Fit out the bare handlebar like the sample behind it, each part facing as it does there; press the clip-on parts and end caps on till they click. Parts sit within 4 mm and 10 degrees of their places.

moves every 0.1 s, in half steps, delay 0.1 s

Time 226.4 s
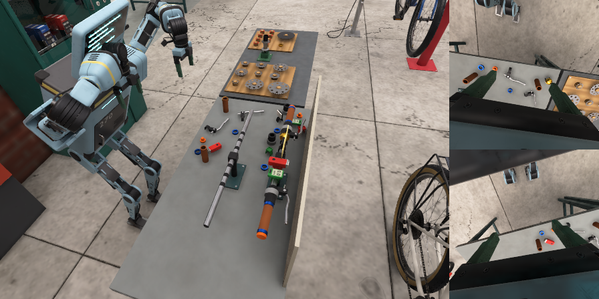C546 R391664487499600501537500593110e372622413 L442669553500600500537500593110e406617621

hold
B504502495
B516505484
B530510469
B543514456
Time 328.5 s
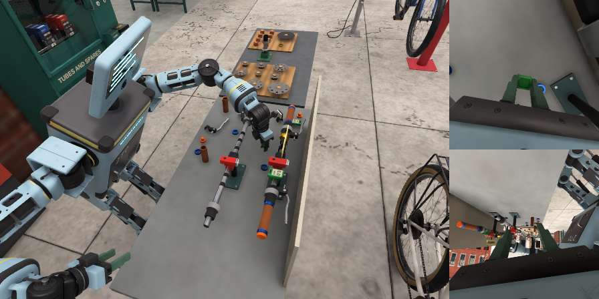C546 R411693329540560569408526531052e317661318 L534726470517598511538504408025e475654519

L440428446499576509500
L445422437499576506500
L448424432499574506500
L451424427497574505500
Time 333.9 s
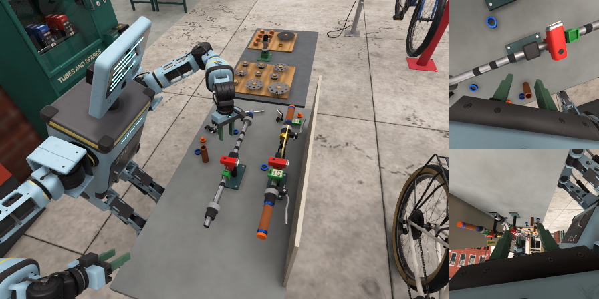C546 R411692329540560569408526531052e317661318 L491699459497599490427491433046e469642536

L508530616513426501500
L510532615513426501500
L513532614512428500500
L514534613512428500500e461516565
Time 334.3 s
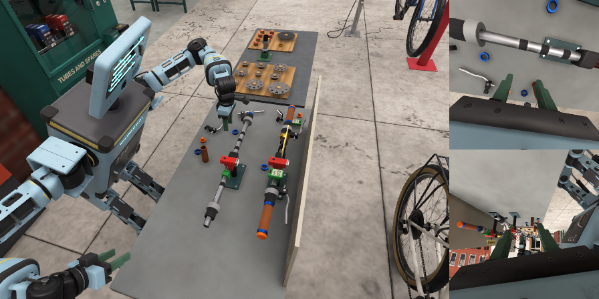C546 R411693329540560569408526531052e317661318 L493705484500600498474498404046e462645554

L516536614513426499500e461516558
L520536612512426496500e463520552
L523538611512428496500
L526538609511428493500
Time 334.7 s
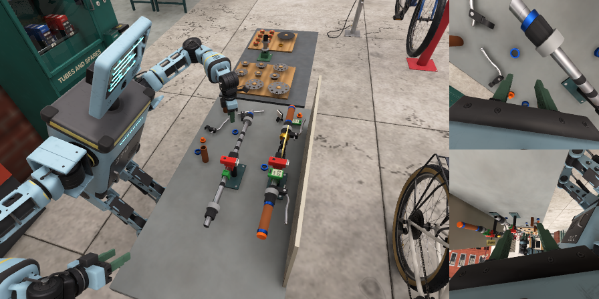C546 R411693329540560569408526531052e317661318 L496713509500600506528506404046e453649567

L529540608511426493500
L535542607513426491500e477534528
L538544604514426490500
L538550597513426487500
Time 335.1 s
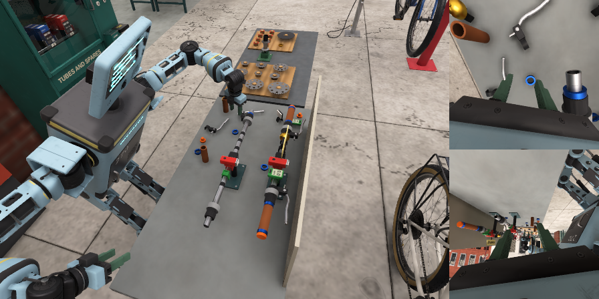C546 R411693329540560569408526531052e317661318 L503722532500599515575510434046e447656575

L537552587512428484500
L530550569510436485500
L521546546508448486500
L513536525506464490500
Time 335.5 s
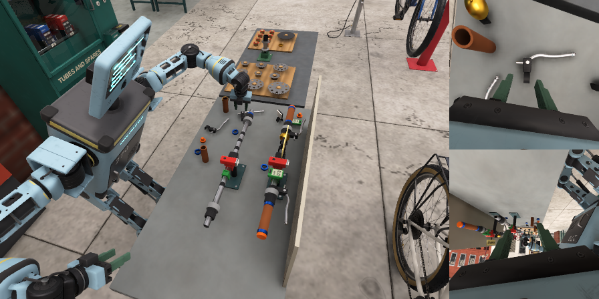C546 R411693329540560569408526531052e317661318 L510732549501597523598504479046e446661576

L505524510504478493500
L502512504502488497500
L500504500501496498500
hold
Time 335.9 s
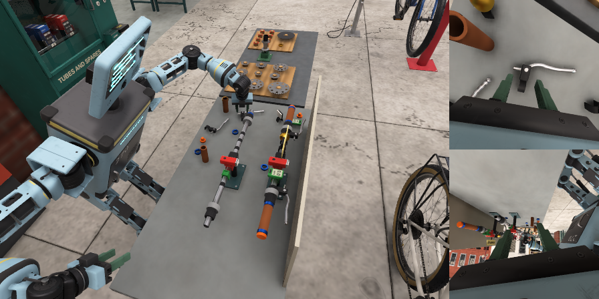C546 R411693329540560569408526531052e317661318 L512737552501597526600501495046e448662575

hold
L502518501500502500500
L502536501
L502542501500502500500
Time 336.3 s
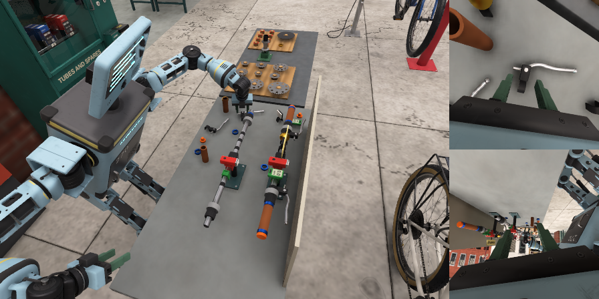C546 R411693329540560569408526531052e317661318 L512740551501597526600500494046e448663575

L502538504
L500532504
L501520503
L499510502
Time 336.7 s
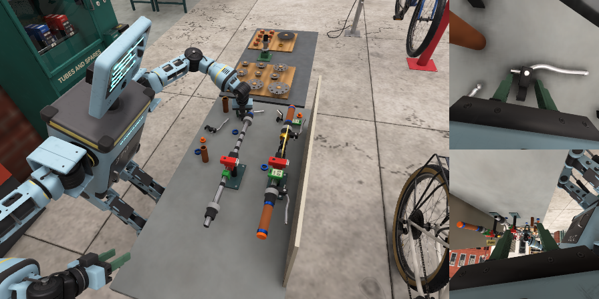C546 R411693329540560569408526531052e317661318 L512747552501597526600500493046e449665574

hold
L500500500
L500500500500500500460
L500500500500500500460
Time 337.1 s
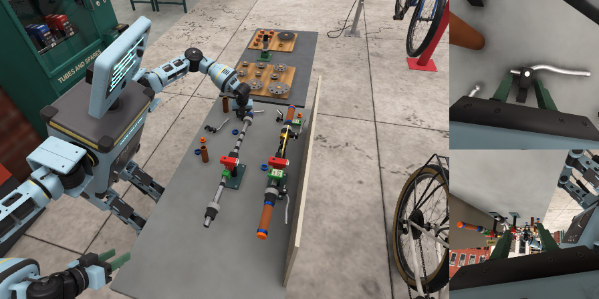C546 R411693329540560569408526531052e317661318 L512748552502597526600500493046e449666574

L500500500500500500460
L500500500500500500472
hold
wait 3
L501484498
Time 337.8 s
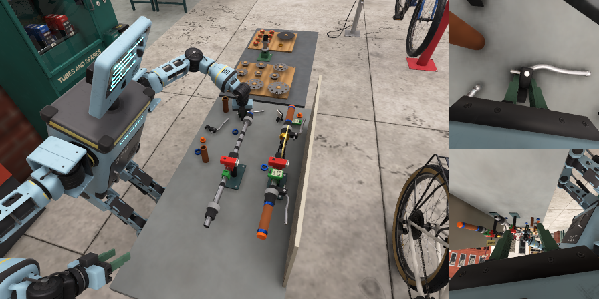C546 R411693329540560569408526531052e317661318 L512748552501597526600500493021e449666574

L499464494
L498434485
L494412475
L491402461
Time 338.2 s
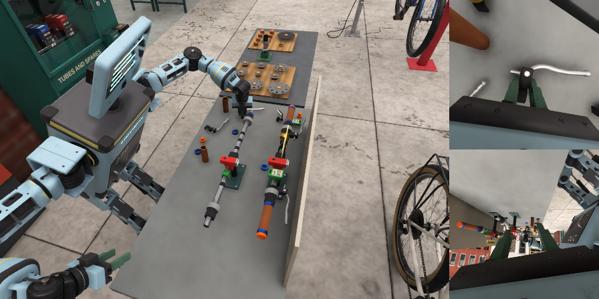C546 R411693329540560569408526531052e317661318 L512740551502597526600500493021e448664575

L488406448500502500500
L488414433499506502500
L485422422498512503500
L483432414496520502500e521466473
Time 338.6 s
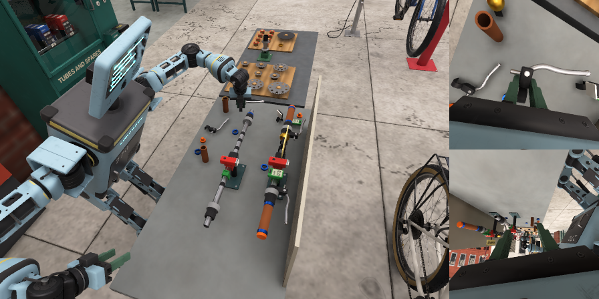C546 R411693329540560569408526531052e317661318 L509720540502597525600500491021e448659574

L484440409496528502500e525466468
L484446405496532502500e528470463
L484454401496534502500e527468460
L485460399496536502500
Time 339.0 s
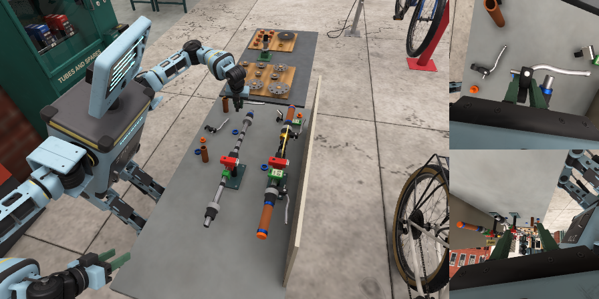C546 R411693329540560569408526531052e317661318 L506707521505597522596501473021e454652568

L486462394494536501500
L486468394494536501500
L487472393497538501500
L488478391497538501500e531476432
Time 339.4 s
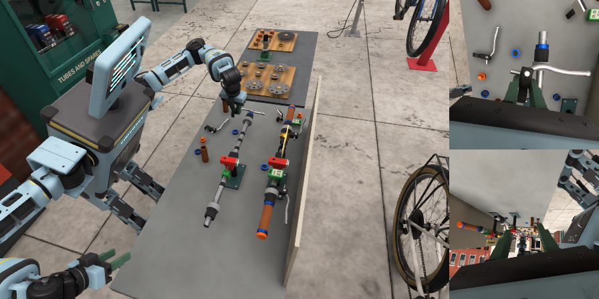C546 R411693329540560569408526531052e317661318 L503699498509598517585501448021e460646556

L488480391497538501500e527472427
L488482391497538498500
L488484391497538498500
L488490391498540499500
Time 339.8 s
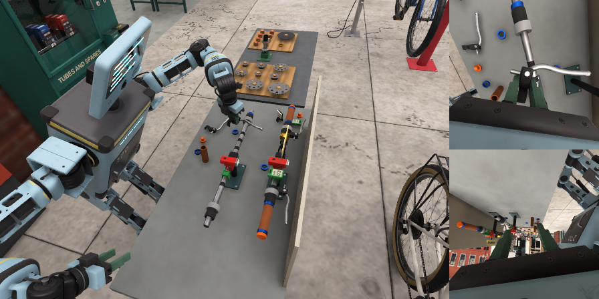C546 R411693329540560569408526531052e317661318 L500694475513598513567501426021e467641540

L489492389498540499500
L487496388498540499500
L489498389497542498500
L487502388498544496500e505498413
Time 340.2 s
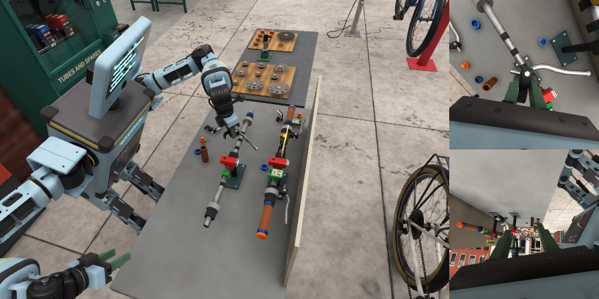C546 R411693329540560569408526531052e317661318 L497692451517598507542500409021e471640522

L486508390498544496500e500500413
L486512390499544494500
L488520391499546494500
L489530397500548493500
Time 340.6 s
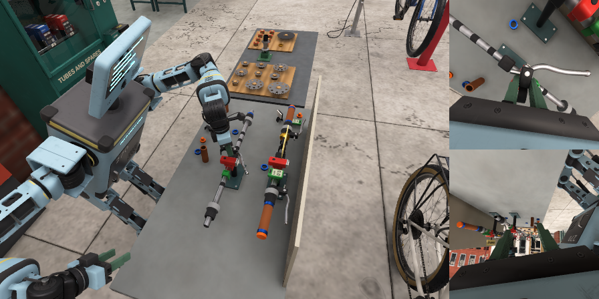C546 R411693329540560569408526531052e317661318 L494694427520598500510498401021e471641503

L490540406500548493500
L493546432500540493500
L496546457501528494500
L498538480500516496500
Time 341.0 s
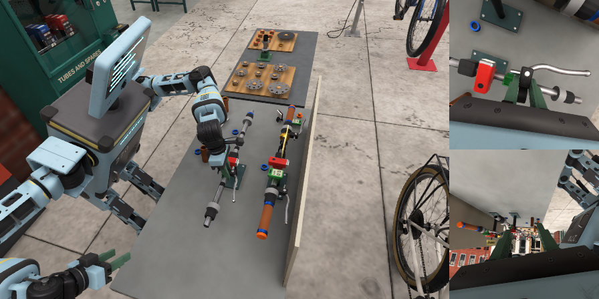C546 R411693328540560569408526531052e317661318 L492702407523597493476499403021e470646487

L500528493
hold
L502504501
L500500500
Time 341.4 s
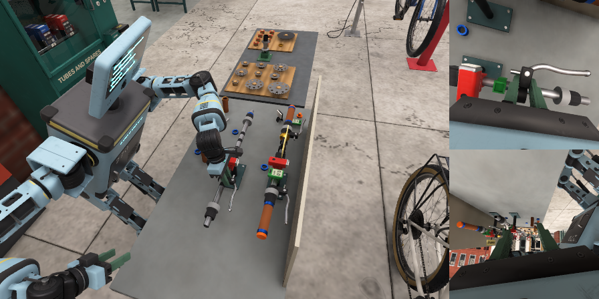C546 R411693329540560569408526531052e317661318 L492708404525597492469500405021e470650485

hold
L499502502
L497516501
L494530501502502501500
L496534500
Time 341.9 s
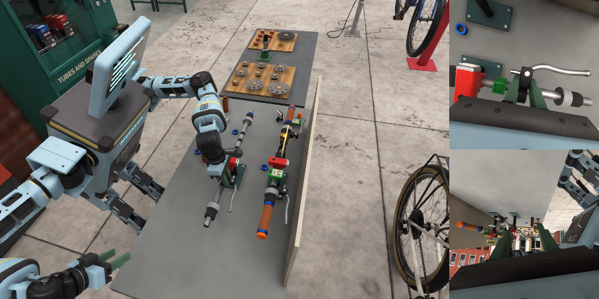C546 R411693329540560569408526531052e317661318 L491711404525597492469500405021e470650485

L500528500
L500524500
L500520500
L500520500
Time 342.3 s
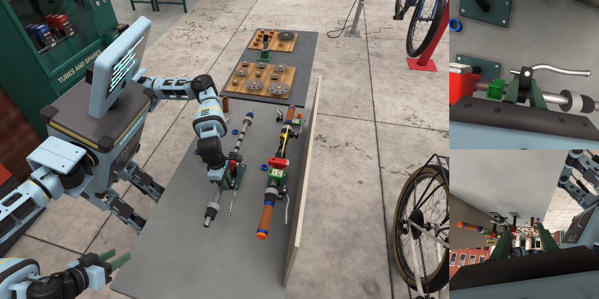C546 R411693329540560569408526531052e317661318 L491717404524597492468500405021e470654485

L500524500
L502524501
L502528501
L502530501
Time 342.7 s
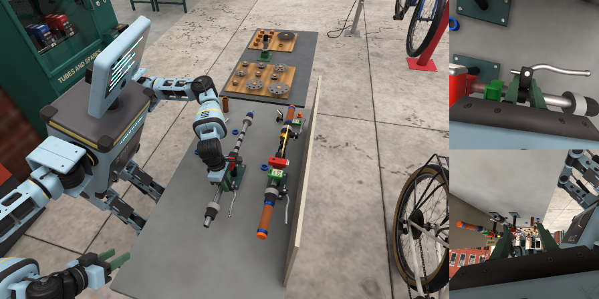C546 R411692329540560569409526531052e317661318 L491718404525597492468500405021e471655485

hold
hold
L500514500
L500502500500500500515
L500500500
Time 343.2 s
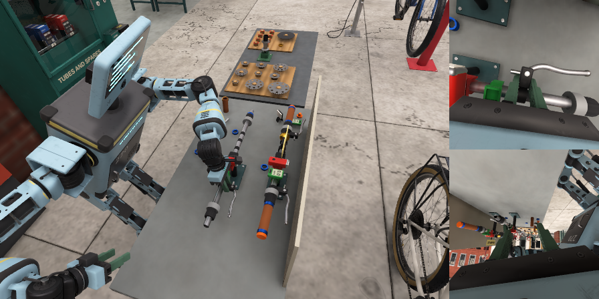C546 R411693329540560569408526531052e317661318 L491719404525597492468500405021e471655485

hold
hold
hold
hold
L494484501
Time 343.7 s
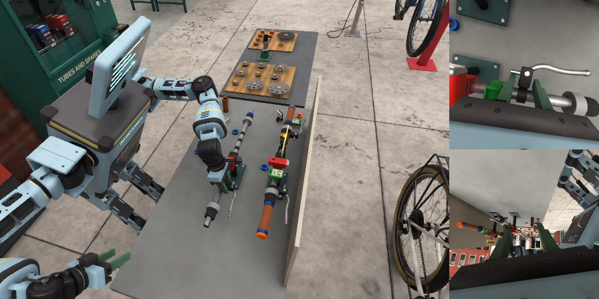C546 R411693329540560569408526531052e317661318 L491719404525597492468500405036e471655485

L491464504
L484444507499500502500
L480434513501502503500e495458511
L476430535503504507500
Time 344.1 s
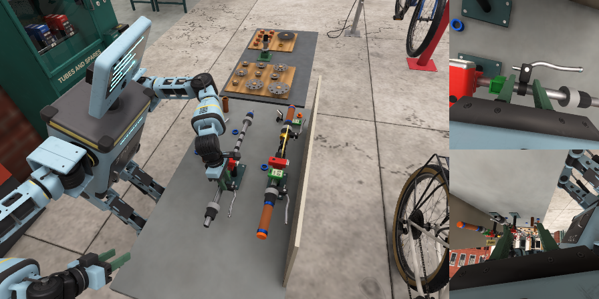C546 R411693329540560569408526531052e317661318 L489712405524597492468500405036e470652486

L474434557505504510500
L474448583506504513500
L476470603508506514510
L478490614506506513500
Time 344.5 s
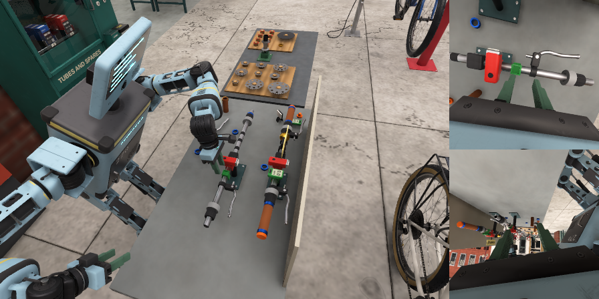C546 R411693328540560569408526531052e317662318 L484698416518598494466501406036e471644497

L481506618506506513500
L482518616506506513500e500508606
L482528616506506513500
L483534614506504513500
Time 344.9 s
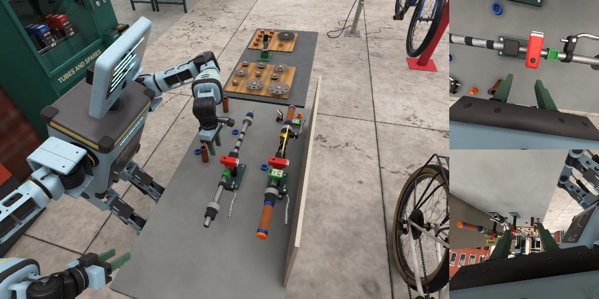C546 R411693329540560569408526531052e317662318 L479698441509600497461501408046e473644520

L485540614506504513500
L487540612507504511500
L485542611507504511500
L486542609505502510500e463528590
